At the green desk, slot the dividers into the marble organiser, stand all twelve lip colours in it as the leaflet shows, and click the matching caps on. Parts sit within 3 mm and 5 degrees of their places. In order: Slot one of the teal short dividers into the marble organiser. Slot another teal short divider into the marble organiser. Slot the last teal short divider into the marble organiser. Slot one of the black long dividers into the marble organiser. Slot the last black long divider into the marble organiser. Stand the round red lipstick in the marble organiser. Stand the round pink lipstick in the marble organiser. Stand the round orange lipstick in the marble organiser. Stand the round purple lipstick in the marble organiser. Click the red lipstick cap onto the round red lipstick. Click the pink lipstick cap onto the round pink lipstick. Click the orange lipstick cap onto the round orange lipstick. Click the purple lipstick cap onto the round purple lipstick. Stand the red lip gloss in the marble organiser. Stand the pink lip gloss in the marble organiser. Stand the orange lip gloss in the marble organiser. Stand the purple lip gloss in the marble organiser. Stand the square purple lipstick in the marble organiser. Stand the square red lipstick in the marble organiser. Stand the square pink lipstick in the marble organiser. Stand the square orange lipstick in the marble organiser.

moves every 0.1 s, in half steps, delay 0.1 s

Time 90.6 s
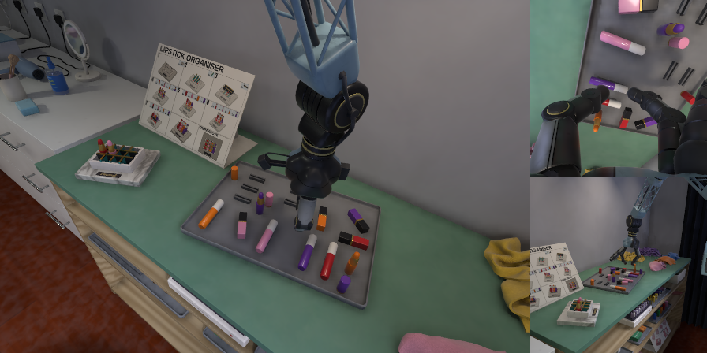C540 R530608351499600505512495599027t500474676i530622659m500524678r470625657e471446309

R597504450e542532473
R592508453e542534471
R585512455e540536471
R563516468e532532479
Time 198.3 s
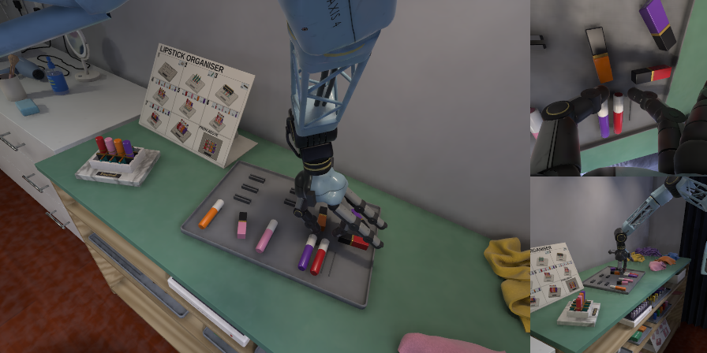C540 R547629360528595486585469457027t500474676i530624658m500524678r470624657e500481293

R500510500
R500506500
R500500500
hold
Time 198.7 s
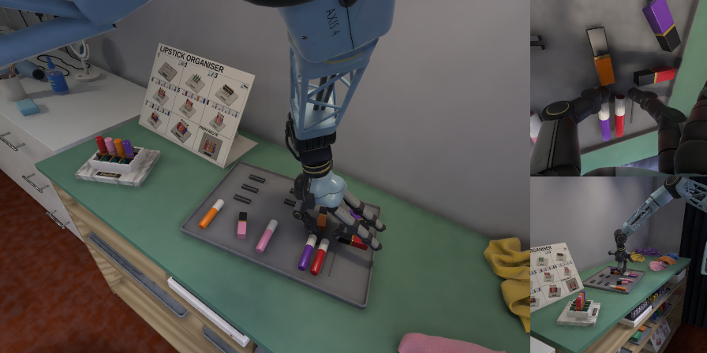C540 R547630360528595486585469457027t500474675i530624658m500524678r470624657e500482293

Rt500499501
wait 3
R500498500t500499501
hold
R498498493
R495498488
R494500484
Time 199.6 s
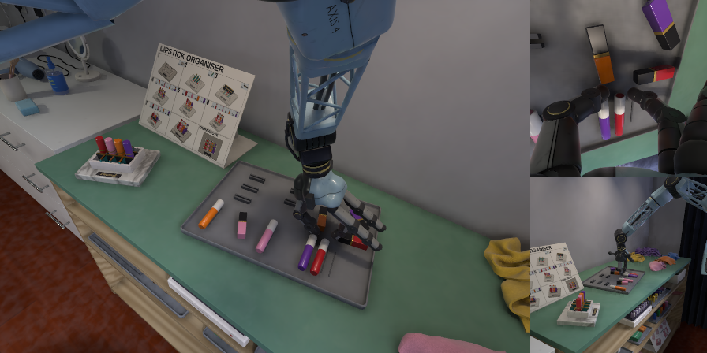C540 R547630359528595486585469457028t500473676i530624658m500524678r470624657e500482293

R494500484t500501499
R493500486
R493500486
R493500486
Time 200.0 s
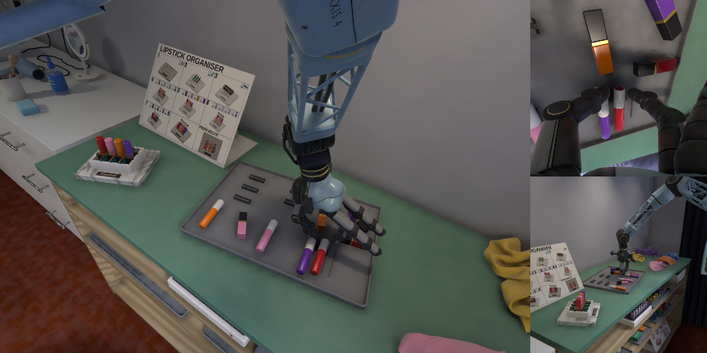C540 R545630356528595486585469457027t500474676i530624658m500524678r470624657e500480291

R495500488
R497498495
R500492502
R501480502
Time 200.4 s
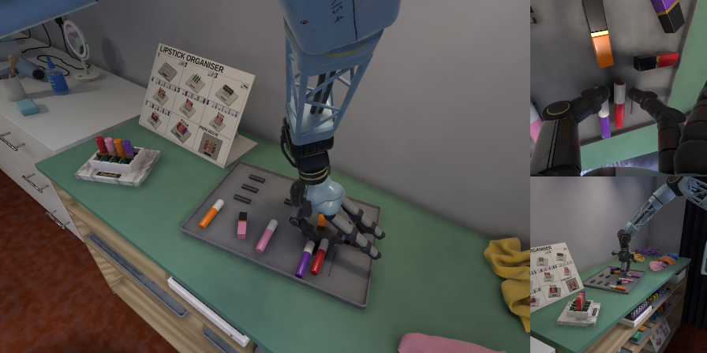C540 R544630354528595486585469457027t500474676i530624658m500524678r470624657e500479290

R502470500
R500470500
R498476500
R500486500
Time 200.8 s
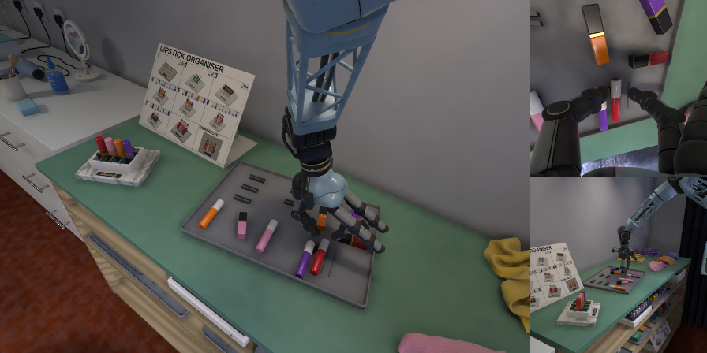C540 R544624355528595486585469457027t500474676i530624658m500524678r470624657e499475289

hold
hold
hold
R502500499503500505500
R504500499505498512500
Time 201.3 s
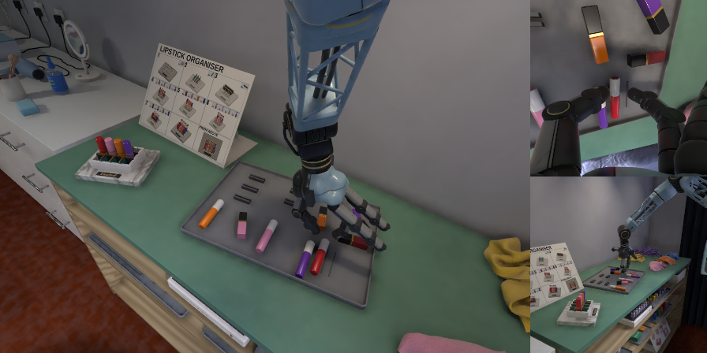C540 R545623355528595486585469457027t500474676i530624658m500524678r470624657e498474288

R509504496508498518500
R511510497511498523500
R512514495512498526500
R510512494512500526500
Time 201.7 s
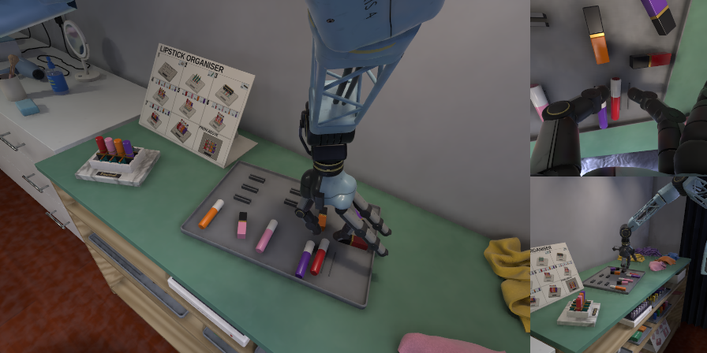C540 R546624354516598492588482457027t500474676i530624658m500524678r470624657e502479280

R507510498512500519500
R504510499509500513500
hold
R500502500501500502500
